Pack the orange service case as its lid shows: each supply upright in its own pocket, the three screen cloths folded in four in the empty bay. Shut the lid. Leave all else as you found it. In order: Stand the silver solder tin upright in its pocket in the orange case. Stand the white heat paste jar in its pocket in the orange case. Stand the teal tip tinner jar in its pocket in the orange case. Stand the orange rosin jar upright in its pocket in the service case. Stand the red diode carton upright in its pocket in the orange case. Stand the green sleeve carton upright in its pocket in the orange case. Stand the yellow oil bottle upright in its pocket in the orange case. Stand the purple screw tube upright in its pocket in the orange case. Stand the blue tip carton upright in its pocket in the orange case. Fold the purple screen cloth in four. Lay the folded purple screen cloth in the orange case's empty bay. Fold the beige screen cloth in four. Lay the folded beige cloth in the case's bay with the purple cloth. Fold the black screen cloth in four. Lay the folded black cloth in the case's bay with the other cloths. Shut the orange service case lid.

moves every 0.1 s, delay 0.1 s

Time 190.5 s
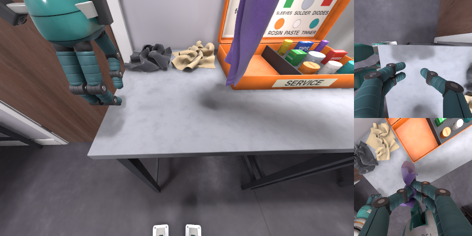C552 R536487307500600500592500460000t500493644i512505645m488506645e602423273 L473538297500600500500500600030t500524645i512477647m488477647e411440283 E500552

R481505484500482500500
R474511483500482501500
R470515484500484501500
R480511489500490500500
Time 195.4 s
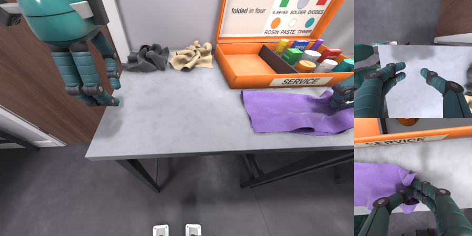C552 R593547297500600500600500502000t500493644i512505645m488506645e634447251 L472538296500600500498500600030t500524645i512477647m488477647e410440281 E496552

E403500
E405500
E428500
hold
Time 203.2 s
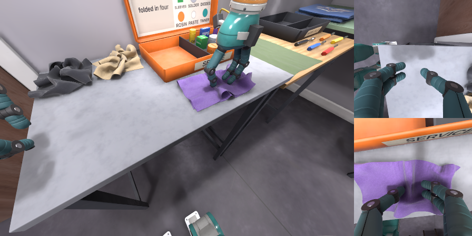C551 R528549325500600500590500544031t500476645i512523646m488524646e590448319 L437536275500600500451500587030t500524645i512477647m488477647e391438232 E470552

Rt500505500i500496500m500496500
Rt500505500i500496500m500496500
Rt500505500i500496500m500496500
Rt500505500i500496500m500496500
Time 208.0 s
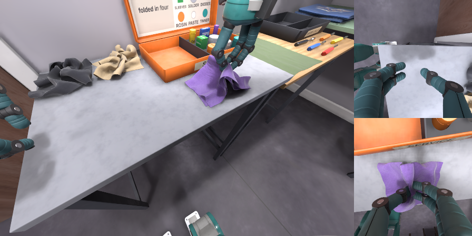C551 R528536325500600500590500544000t500492644i512505643m488505643e593442316 L437536275500600500451500587030t500524645i512477647m488477647e391438232 E470552

R499476499500503500500
R497474498500505500500
R497473498499506500500
R497474498499505499500
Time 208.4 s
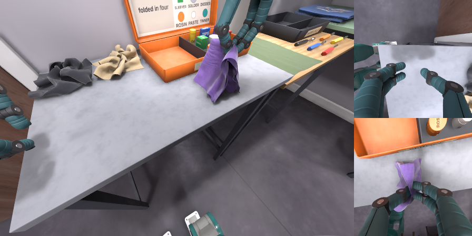C551 R527525324500600500593500538000t500492644i512505643m488505643e596438314 L437536275500600500451500587030t500524645i512477647m488477647e391438232 E470552

R497479499500504499500
R498485499500503500500
hold
R500498500
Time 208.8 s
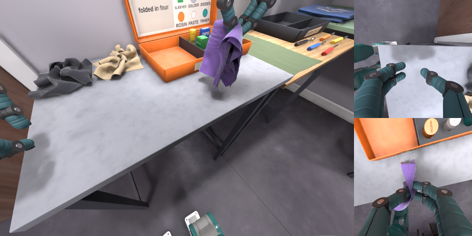C551 R526518324500600500594500534000t500491644i512505643m488505643e596435313 L437536275500600500451500587030t500524645i512477647m488477647e391438232 E470552

R500500500
hold
hold
hold
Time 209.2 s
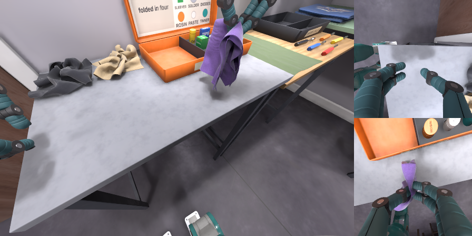C551 R526518324500600500594500534000t500491644i512505643m488505643e596435313 L437536275500600500451500587030t500524645i512477647m488477647e391438232 E470552

hold
hold
hold
hold
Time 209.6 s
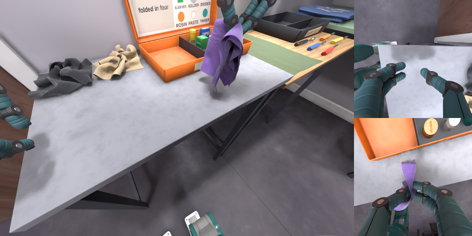C551 R526518324500600500594500534000t500491644i512505643m488505643e596435313 L437536275500600500451500587030t500524645i512477647m488477647e391438232 E470552

hold
hold
hold
hold
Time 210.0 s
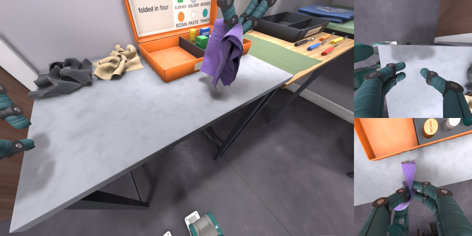C551 R526518324500600500594500534000t500491644i512505643m488505643e596435313 L437536275500600500451500587030t500524645i512477647m488477647e391438232 E470552

hold
hold
hold
hold
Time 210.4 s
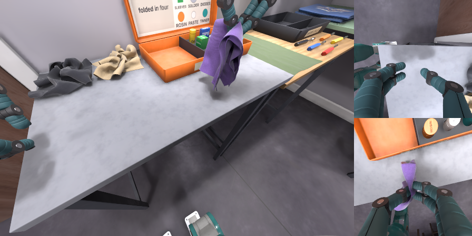C551 R526518324500600500594500534000t500491644i512505643m488505643e596435313 L437536275500600500451500587030t500524645i512477647m488477647e391438232 E470552

hold
hold
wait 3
R499500500500504500500
R497500500500508500500
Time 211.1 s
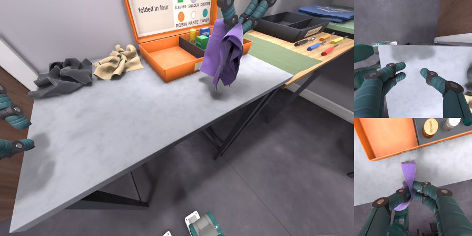C551 R526518324500600500595500531000t500491644i512505643m488505643e596435313 L437536275500600500451500587030t500524645i512477647m488477647e391438232 E470552

R496500499500513500500e495496502
R495500499500516500500
R494500499500517500500
R494499500500518500500
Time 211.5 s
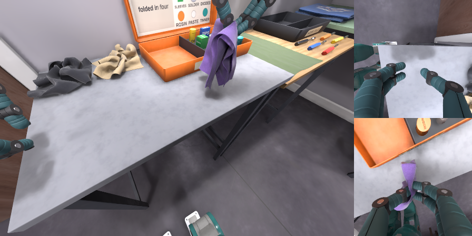C551 R524518323500600500599500510000t500491644i512505643m488505643e594434314 L437536275500600500451500587030t500524645i512477647m488477647e391437232 E470552

R495500499500518500500
R495500499500518500500
R494500499500518500500
R494500500500518500500
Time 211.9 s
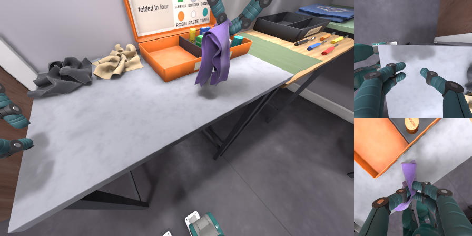C551 R522518323500600500598500483000t500491645i512505643m488505643e591434315 L437536275500600500451500587030t500524645i512477647m488477647e391437232 E470552

R495500500500517501500
R495500500500518501500
R495500500500518500500
R495501500500518500500e492497502
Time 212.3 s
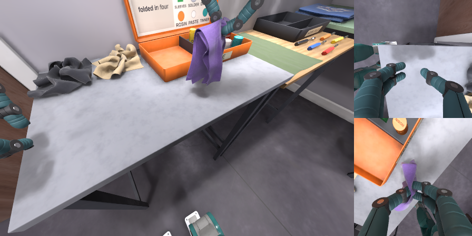C551 R520518323500600500590500457000t500491645i512505643m488505643e590434316 L437536275500600500451500587030t500524645i512477647m488477647e391437232 E470552

R495501501500518500500
R495500502500518500500
R493501503500517500500
R490502505500517500500
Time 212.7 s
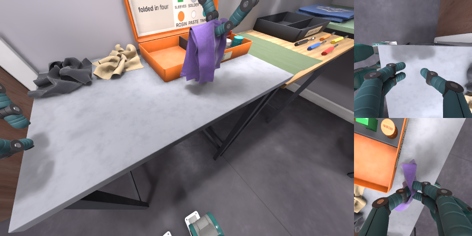C551 R517518324500600500576500435000t500491645i512505643m488505643e587433317 L437536275500600500451500587030t500524645i512477647m488477647e391437232 E470552

R489504509500518501500
R489505512500518501500
R489506514500515500500
R489507516500511500500
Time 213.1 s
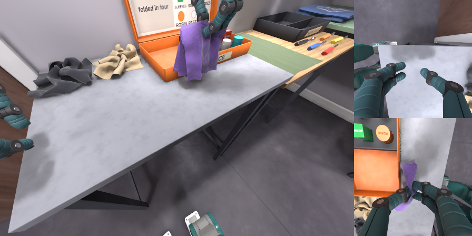C551 R512520329500600500557500418000t500491645i512505643m488505643e582435320 L437536275500600500451500587030t500524645i512477647m488477647e391437232 E470552

R489509518500506500500
R489511518500502500500e484504505
R489511518
R488510519
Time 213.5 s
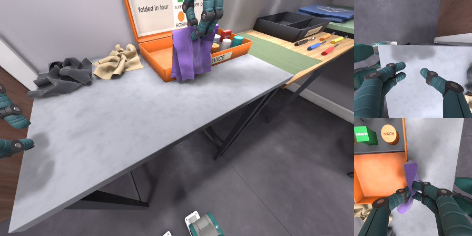C551 R507524337500600500552500415000t500491645i512505643m488505643e575437322 L437536275500600500451500587030t500524645i512477647m488477647e391437232 E470552

R489512518
R488511518
R489510518
R489509518
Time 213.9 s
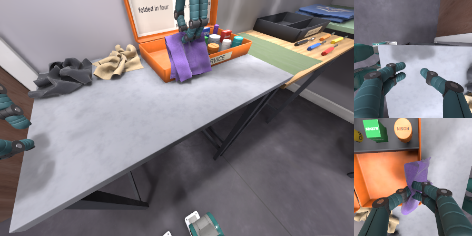C551 R502530344500600500552500415000t500491645i512505643m488505643e568442324 L437536275500600500451500587030t500524645i512477647m488477647e391438232 E470552

R489509518
R489509518
R490508517
R490508517
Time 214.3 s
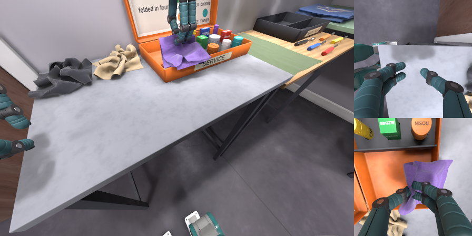C551 R498534352500600500552500415000t500491645i512505643m488504643e562446326 L437536275500600500451500587030t500524645i512477647m488477647e391438232 E470552

R490509517
R489509516
R490509515
R492509514
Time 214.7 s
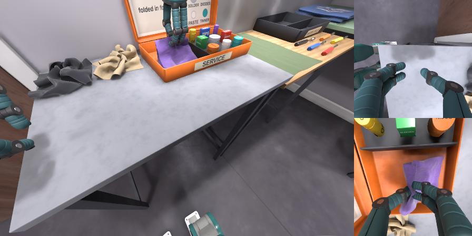C551 R493537359500600500552500415000t500491645i512505643m488504643e555451326 L437536275500600500451500587030t500524645i512477647m488477647e391438232 E470552

R493510513
R493511512
R492510512
R493509512
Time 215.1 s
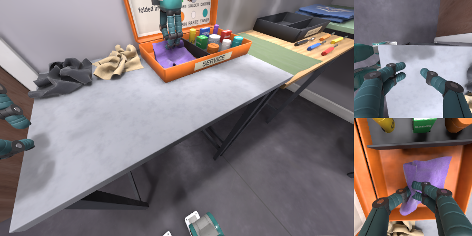C551 R490542365500600500552500415000t500491645i512505643m488505643e548457326 L437536275500600500451500587030t500524645i512477647m488477647e391438232 E470552

R494509511
R495509509
R495506507
R497505505
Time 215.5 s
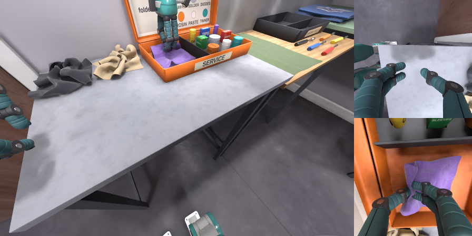C551 R488545369500600500552500415000t500491645i512505643m488504643e543461325 L437536275500600500451500587030t500524645i512477647m488477647e391438232 E470552

hold
hold
hold
Rt500492501i500511504m500511504
R499500501t500485501i500519505m500519505
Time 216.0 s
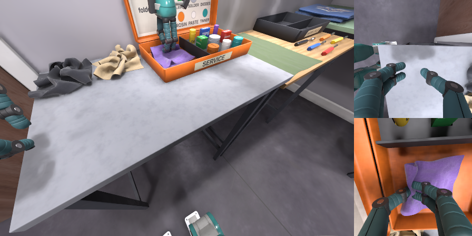C551 R488546369500600500552500415000t500491645i512505643m488505643e542462325 L437536275500600500451500587030t500524645i512477647m488477647e391438232 E470552

Rt500484500i500521504m500522504
Rt500493500i500509501m500509501
Rt500499500i500501500m500501500
Rt500502500i500497499m500497499
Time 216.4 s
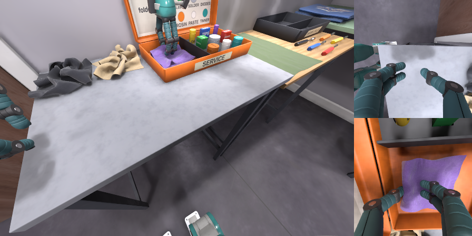C551 R487546370500600500552500415028t500477645i512522647m488522647e542462325 L437536275500600500451500587030t500524645i512477647m488477647e391438232 E470552

Rt500502500
hold
R500501501m500499500
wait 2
R499500500
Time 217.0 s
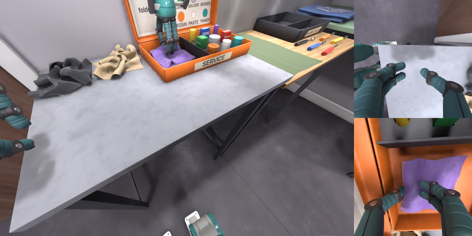C551 R487546370500600500552500415024t500479645i512520646m488520646e542462325 L437536275500600500451500587030t500524645i512477647m488477647e391438232 E470552

hold
R499501501
hold
hold
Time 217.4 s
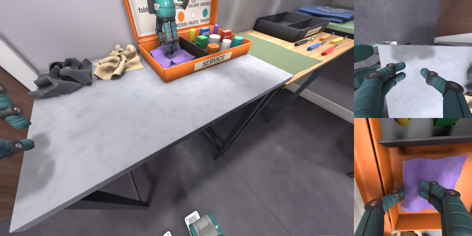C551 R487546370500600500552500415024t500479645i512520646m488520646e541462325 L437536275500600500451500587030t500524645i512477647m488477647e391438232 E470552

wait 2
R500498501
R500496501t500499500
R499494502
R499493503
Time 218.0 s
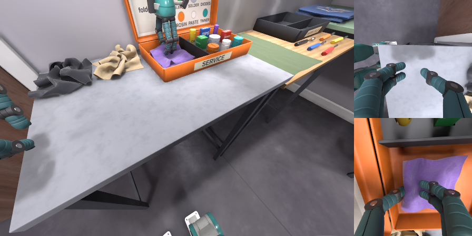C551 R487545370500600500552500415024t500479645i512520646m488520646e541462325 L437536275500600500451500587030t500524645i512477647m488477647e391438232 E470552

R498492503
R498492503
R498493503
R498492504
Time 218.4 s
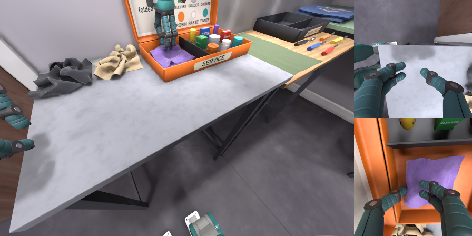C551 R486542372500600500552500415025t500478645i512520646m488520646e540461325 L437536275500600500451500587030t500524645i512477647m488477647e391438232 E470552

R498485501
R498478497
R499473494
R499473489
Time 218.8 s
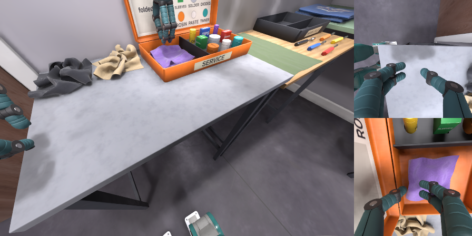C551 R485535372500600500552500415025t500478645i512520646m488520646e541456325 L437536275500600500451500587030t500524645i512477647m488477647e391437232 E470552

R499478481
R497483474
R497487471e512480500
R497487472
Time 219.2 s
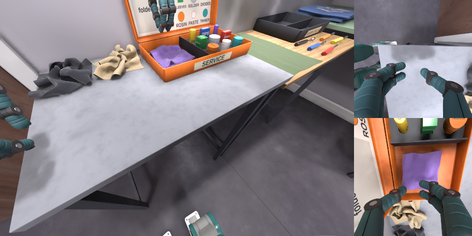C551 R484526363500600501552501415025t500478645i512520646m488520646e547447325 L437536275500600500451500587030t500524645i512477647m488477647e391438232 E470552

R498490477
R498492483
R499497491
hold
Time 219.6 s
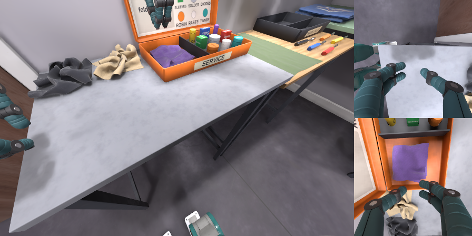C551 R484522354500600501552500415025t500478645i512520646m488520646e550443325 L437536275500600500451500587030t500524645i512477647m488477647e391437232 E470552

hold
E502499
E519493
E548484
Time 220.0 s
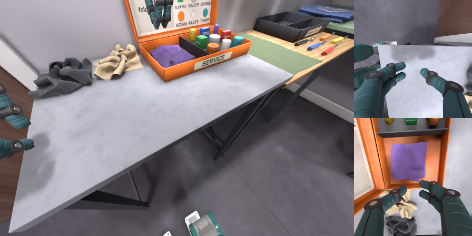C551 R484522354500600500552500415025t500478645i512520646m488520646e550443325 L437536275500600500451500587030t500524645i512477647m488477647e391437232 E470552

E579474
E597467
E595468
E572476
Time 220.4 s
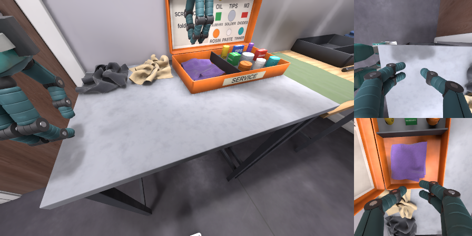C549 R513526348500600500532500405025t500478645i512520646m488520646e571447305 L450540281500600500471500596030t500524645i512477647m488477647e396441249 E489546

hold
hold
hold
hold
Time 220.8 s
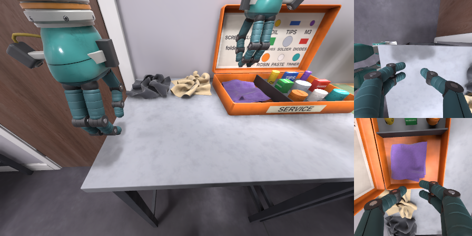C542 R548526340500600500504500400025t500478645i512520646m488520646e592447283 L469540293500600500499500600030t500524645i512477647m488477647e408442278 E500542

hold
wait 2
R498500501t500495500i500505500m500505500 L503499508500500499500t500502500i500498500m500498500
R495501501 L507497517500500498500
R491502502i500504500 L511496526500500497500
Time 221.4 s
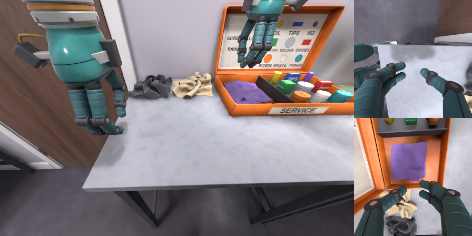C542 R549526340500600500503500400029t500476645i512522646m488522646e592447282 L471540296501600500500500600032t500525645i512476647m488476647e409443280 E500542

R488503503t500499500 L513495532500500496500
R487503503 L514494536500500495500
R487503503 L515494536500500495500
R488503503 L515494537501500495500
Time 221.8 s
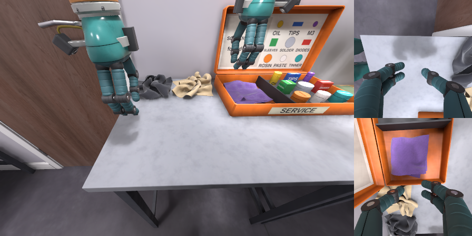C542 R544527341500600500503500400034t500474645i512525646m488525646e587449284 L477538310507600499500501600034t500526645i512475647m488475647e413446282 E500542

R488503503 L515494536501500495500e515507507
R488503503 L515495536500500495500
R487503502 L515494536500500495500
R488503503 L515495536500500495500
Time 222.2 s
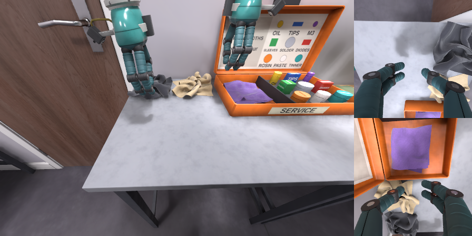C542 R538529342500600500503500400034t500474645i512525646m488525646e583450286 L483536326514599499500501600034t500526645i512475647m488475647e420451286 E500542

R488502503 L514495535501500495500
R490502502 L512496528501500496500
R493502501 L508496520
R497501501 L504498511501500499500
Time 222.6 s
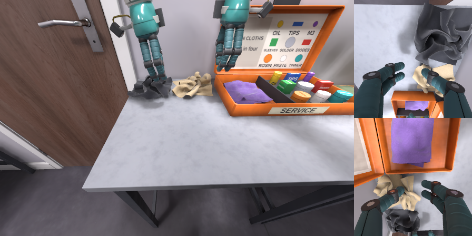C542 R533530343500600500503500400034t500474645i512525646m488525646e579451287 L489533339520598499500500600034t500526645i512475647m488475647e428455288 E500542

hold
hold
hold
R499505501t500505500i500495500m500495500 L503504502499498499500t500498500i500502500m500502500
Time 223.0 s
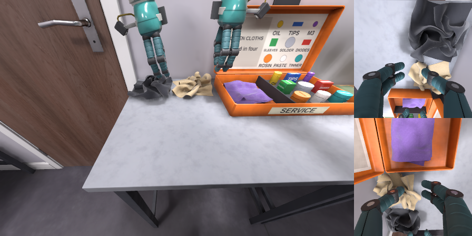C542 R533530343500600500503500400034t500474645i512525646m488525646e578451287 L489533341521598500500500600034t500526645i512475647m488475647e428456288 E500542

R497511503 L507509504499496499500t500492498i500507498m500507498
R495519505500501500500t500505500i500495500m500495500 L511515506498494498500t500498499i500502499m500502499
R495523506500502500500t500503499i500498499m500498499 L513517508498493498500t500491497i500507498m500508498
R494525506500502500500t500509497i500493498m500494498 L514520508498492498500t500501501i500500501m500500501
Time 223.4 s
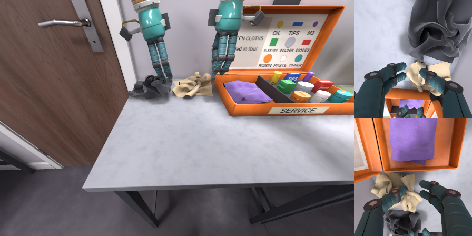C542 R531536345500600500502500400024t500479645i512520646m488520646e575457289 L493538343523597499494502600025t500521644i512479646m488479646e433461289 E500542

R495524506t500503500i500498500m500498500 L514519507499492497500t500496500i500503500m500503500
R496519504500501500500t500506498i500495499m500495499 L510516505499494498500t500504502i500498501m500497501
R497515502t500496501i500502501m500502501 L506513503500497499500
R498512501t500496501 L505510502t500503501
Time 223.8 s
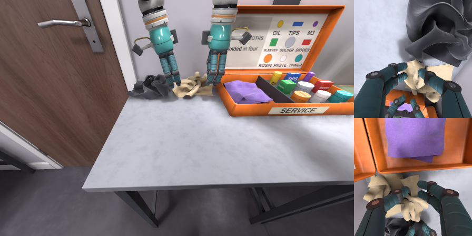C542 R529545347500600500500500400014t500485644i512516645m488516645e570463289 L498545345526597500484505599023t500520645i512480646m488481646e439467289 E500542

R500511501t500495502 L503509501500499500500
R500510500 L502509500
R500509500 L501508500
R500509500 L501508500
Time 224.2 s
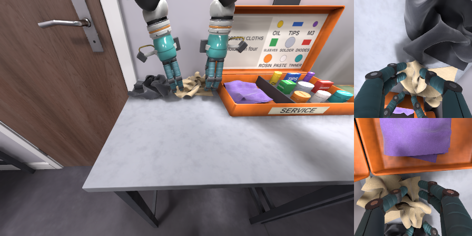C542 R529550347500600500500500400021t500480645i512518646m488518646e569466290 L499549346526597500483505598026t500522645i512479646m488479646e441470289 E500542

R500509500 L502508500
R500508500 L502507500
R500506500 L501505500
hold
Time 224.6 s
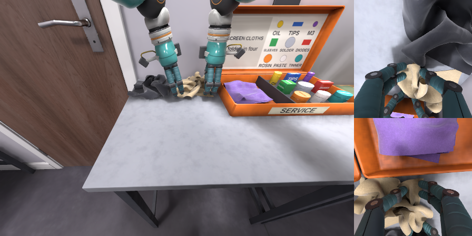C542 R529553347500600500500500400022t500480646i512518646m488519646e569468290 L500552346526597500483505598026t500522645i512479646m488479646e442472289 E500542

L500501500
hold
hold
L500501500
R500501500
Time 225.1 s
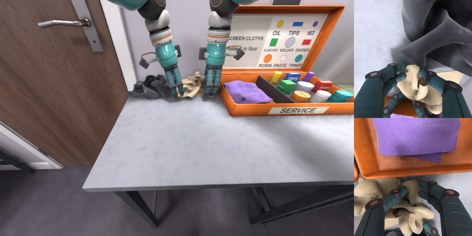C542 R529554347500600500500500400022t500480645i512518646m488519646e569468289 L500553346526597500483504598026t500522645i512479646m488479646e442472289 E500542

L500501501
hold
L500501500
hold
Rt500504500i500497500m500497500 Lt500496500i500503501m500504500
